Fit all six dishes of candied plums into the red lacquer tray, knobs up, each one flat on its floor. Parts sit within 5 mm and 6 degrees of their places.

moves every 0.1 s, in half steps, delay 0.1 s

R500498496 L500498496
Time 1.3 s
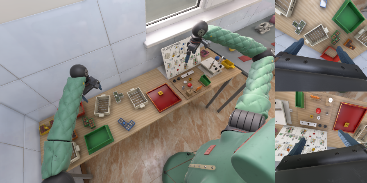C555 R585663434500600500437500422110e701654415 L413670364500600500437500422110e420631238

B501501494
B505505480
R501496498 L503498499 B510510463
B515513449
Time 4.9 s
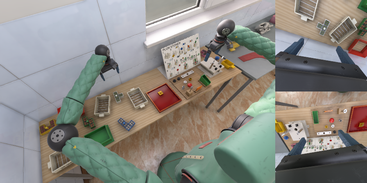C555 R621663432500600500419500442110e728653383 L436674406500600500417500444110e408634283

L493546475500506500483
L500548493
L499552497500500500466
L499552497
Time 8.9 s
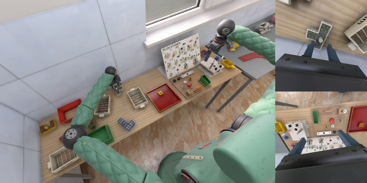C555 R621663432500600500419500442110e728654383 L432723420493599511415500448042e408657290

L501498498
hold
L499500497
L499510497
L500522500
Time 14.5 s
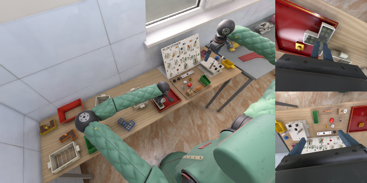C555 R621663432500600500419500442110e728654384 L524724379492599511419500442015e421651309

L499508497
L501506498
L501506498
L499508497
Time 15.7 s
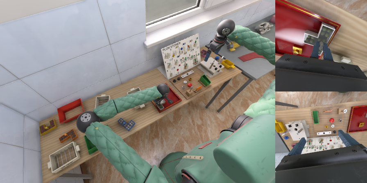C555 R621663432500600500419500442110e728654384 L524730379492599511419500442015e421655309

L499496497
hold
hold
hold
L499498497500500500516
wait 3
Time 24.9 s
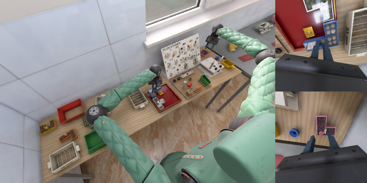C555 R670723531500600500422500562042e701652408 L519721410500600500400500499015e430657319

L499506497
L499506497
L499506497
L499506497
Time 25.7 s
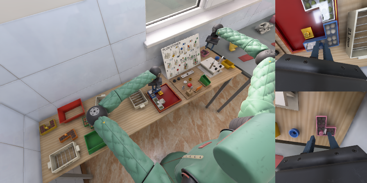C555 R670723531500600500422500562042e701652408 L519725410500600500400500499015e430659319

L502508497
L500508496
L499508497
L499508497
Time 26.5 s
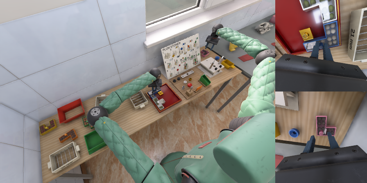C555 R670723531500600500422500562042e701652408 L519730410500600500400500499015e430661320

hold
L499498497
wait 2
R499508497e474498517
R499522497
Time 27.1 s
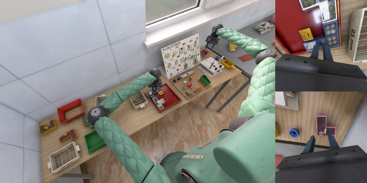C555 R670723531500600500422500562042e701652408 L519730410500600500400500499015e430662320

R499532497
R500534496
R499524497
R500514496
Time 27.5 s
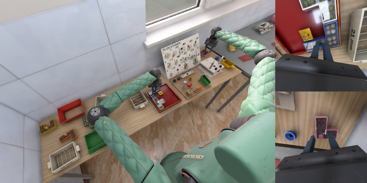C555 R670730531500600500422500562042e700653408 L519730410500600500400500499015e430661320

R498504496
hold
hold
R500494496500500500460 L501498498500500500516
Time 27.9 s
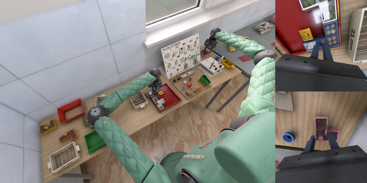C555 R670732531500600500422500562042e699654409 L519730410500600500400500499015e430661320

R500494496500500500460
R500494496500500500460
L499498497
hold
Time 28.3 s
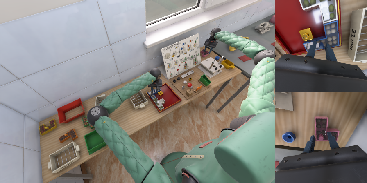C555 R670732531500600500422500562042e700654409 L519730410500600500400500499031e430661320

hold
R499496497501500498481
hold
hold
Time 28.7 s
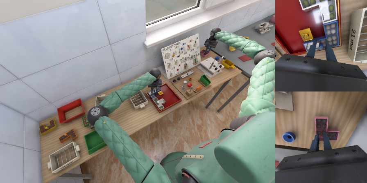C555 R670732531500600500422500562015e700654409 L519730410500600500400500499031e430661320

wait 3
R502476497 L499486497
R503454495 L498474496
R502428492 L492460493502498501500
R499412486500498500500 L479454488502496501500
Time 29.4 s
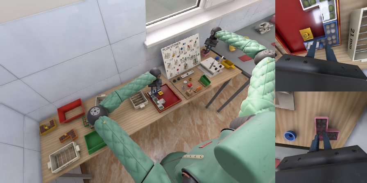C555 R670728531500600500422500562015e700653408 L519728410500600500400500499031e430660320

R492404470499494502500e504478493 L455452481500492500500
R486402448500488500500e523478481 L430452473501486498506
R475408419500482500500 L403456464503480499500
R465418397500476500500 L384460456502476501511
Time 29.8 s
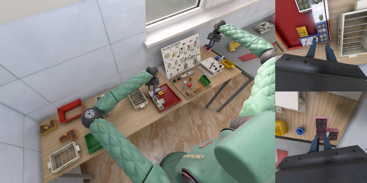C555 R669710526500600500419500559015e707649403 L510719407500600501400500493031e424655313

R453432382499470502500 L371468451502474501500
R437446378497468501500 L369476452502472501500e443492411
R426464381497468501500 L370484453502472501500e449498413
R418476383497466501500 L368488453502472501500e453498410
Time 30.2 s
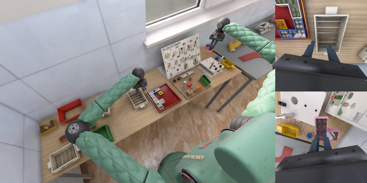C555 R660696504500600501409500542015e720653392 L485713397500600503403500475042e410652293

R412484389497466501500 L369494452502474501500e457504410
R405488396497466501500 L372494454502474501500e465502417
R397492399498466499500 L369496452502472501500
R394494404500466500500 L369496452502472501500
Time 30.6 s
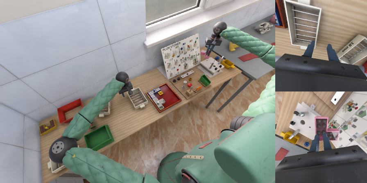C555 R642692481500600501402500519015e725656387 L457711388499600504410501456042e400652273

R390496411499468502500 L371498451501472503500
R386500413497466501500e465466533 L371498451501472503500
R386502418497466501500 L370498453502474504500
R382502420499466502500 L369498452503474502500e488504437
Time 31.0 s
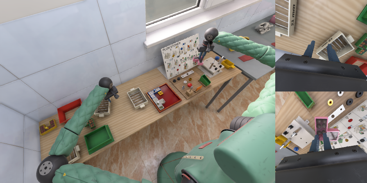C555 R619692462501600501400501495015e722654390 L430711378497600504421500439042e395653254

R380504424499468502500 L369498452503474502500e491500444
R375504428499468502500 L369498452501472503500
R378510432497468501500 L373500452501472503500
R375516432498466499500e407450562 L371498451501472503500
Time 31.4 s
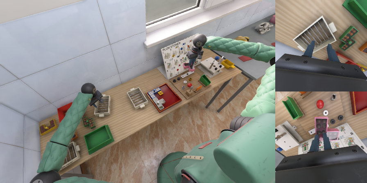C555 R595693447500600501404500472015e712645399 L402711368495600505434500425042e392653239

R375522437500466500500e398450561 L371498451502474504500
R374526438499466502500e389456560 L371498451502474504500
R376540442499468502500e384472560 L371500451501474503500
R383550446499470502500e379482557 L370500453501472503500
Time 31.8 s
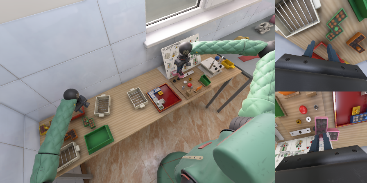C555 R569698434501600500414501450015e693636410 L375712359492600505450500413042e392655229

R404558458499476502500e394492547 L370500453501472503500
R428560468499482502500e412502537 L373500452502472504500
R458558480501488503500 L376502454502474504500
R479556488 L373502452500474504500
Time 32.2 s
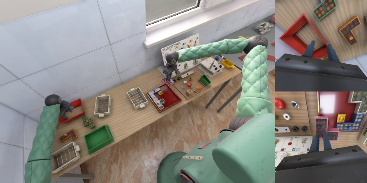C555 R548709425501600500424500435015e673633419 L348713349490599504468501405042e391655225

R495542497 L375506453500474504500
R500534500500500500500 L374510455500472504500
R502518501 L379514458500474504500e503506555
R503508499 L394516464501478503500
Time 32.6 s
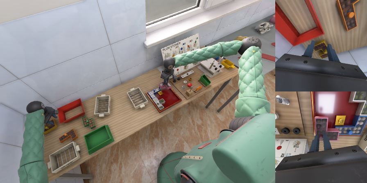C555 R545719424500600500426500433015e669637421 L320715339488599502488500401042e391657228

L419516469501482503500
L445518480500488504500
R503498499 L473516491500494504500
L490512497
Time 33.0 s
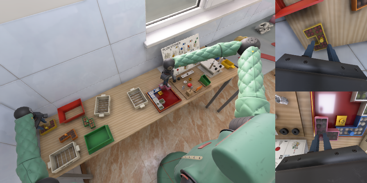C555 R545721424500600500426500433015e669637421 L302720332487599500501500400042e392659235

L498510499
L502506501
L504502500
hold
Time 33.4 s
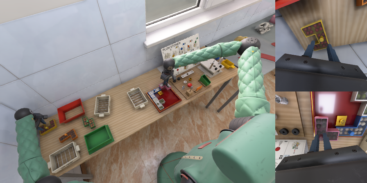C555 R545721424500600500426500433015e669637421 L300723332486599500502500400042e392660236

hold
hold
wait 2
R505500503 L506494501
hold
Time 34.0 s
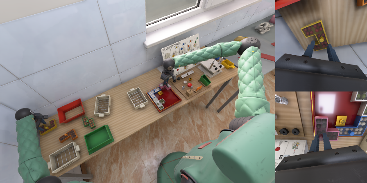C555 R545721424500600500426500433015e669637421 L300723332486599500502500400042e392660236

hold
hold
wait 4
R505498499
R506502497
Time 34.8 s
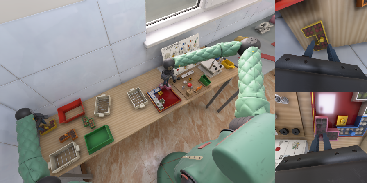C555 R545721424500600500426500433015e669638421 L300723332486599500502500400042e392660236

R505504496
R504506498
R503508499
R503508499
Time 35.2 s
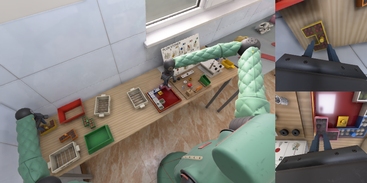C555 R546723424500600500426500433015e669638421 L300723332486599500502500400042e392660236

R501508498
R501508498
R503508499e485500505
R503508499
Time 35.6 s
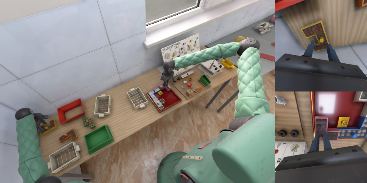C555 R545725424500600500426500433015e669639422 L300723332486599500502500400042e392660236

R503508499
R503508499
R504508500
R503508499
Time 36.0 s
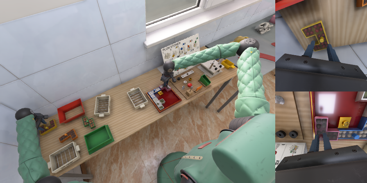C555 R545727424500600500426500433015e668639422 L300723332486599500502500400042e392660236

R503506499
R503506499
R503506499
R502506501
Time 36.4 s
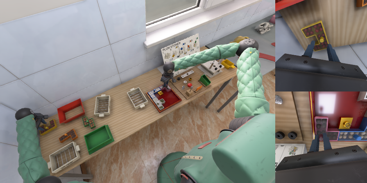C555 R546729424500600500426500433015e668640422 L300723332486599500502500400042e392660236

R502504501
hold
hold
L504508500
L505520499
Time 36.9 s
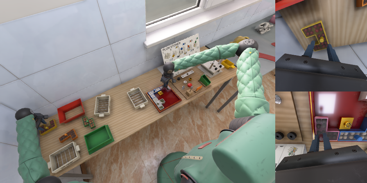C555 R546730424500600500426500433015e668641422 L300723332486599500502500400042e392660236

L504530498500498500500
L504530498
L503524499
R503500499 L503514499
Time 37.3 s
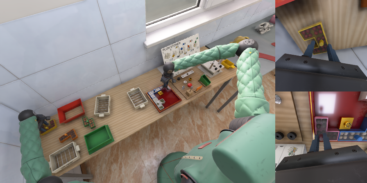C555 R546730424500600500426500433015e668641422 L301729332486599500503500400042e392663236

L503504499
hold
R503500499500500500516 L503496499500500500460
L503496499500500500460
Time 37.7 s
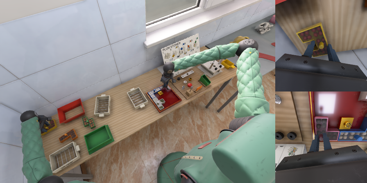C555 R546730424500600500426500433015e668641422 L301732332486599500503500400042e392664236

L504494500500500500466
hold
hold
hold
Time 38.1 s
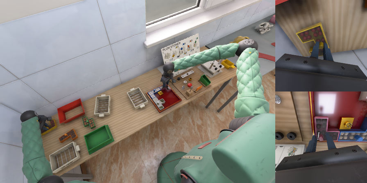C555 R546730424500600500426500433031e668641422 L301732332486599500503500400015e392664236

hold
R503486499 L501476498
R504474500 L501456498
R510462506 L504436498
R524456514499502502500e514486492 L510426499
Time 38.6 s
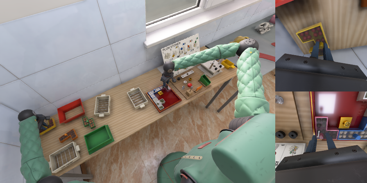C555 R546727424500600500426500433031e669640422 L300727332486599500503500400015e392662236

R547452530499504502500 L525422505
R569452545500506500520 L546428513
R589456561500508500500 L574442520500502500500
R604458572500510500540e576514465 L597454524
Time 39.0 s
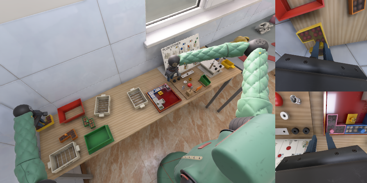C555 R556718431500600500424500435036e679639418 L307712333486599500503500400015e392657232

R613464577498512499500e575516462 L616464530e499486481
R614466578501512498522e569518464 L630472536500502500500e504488486
R607472574501510498500e558520467 L634482536e500494496
R595476567500508500520e546520473 L636488537e501498505
